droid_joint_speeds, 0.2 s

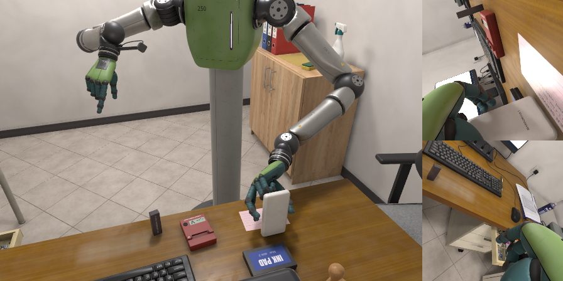R joints 56 57 -56 125 46 -82 42, 502 -220 257, 5 -14 -99, 96 27 1, 72, tips 15 -12 123, 15 106 123, 6 43 74, -10 40 66, -21 39 59. L joints 15 51 -43 95 -36 -25 17, 605 354 74, 76 53 -37, -57 82 -2, 79, tips 15 -1 124, 24 -94 126, 7 -95 125, -10 -40 66, -21 -39 60. Camera 1199 445 631, -79 -35 -50, -39 92 -3

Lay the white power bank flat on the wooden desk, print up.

[0.00, 0.00, 0.00, 0.00, 0.00, 0.00, 0.00, 0.25, 0.000, 0.000, 0.000, 0.000, 0.000, 0.000, 0.000, 0.000, 0.000, 0.000, 0.000, 0.000, 0.000, 0.000, 0.000, 0.00, 0.00, 0.00, 0.00, 0.00, 0.00, 0.00, 0.27, 0.001, -0.027, 0.001, 0.000, 0.018, 0.000, -0.001, 0.021, 0.000, 0.000, 0.000, 0.000, 0.000, 0.000, 0.000]
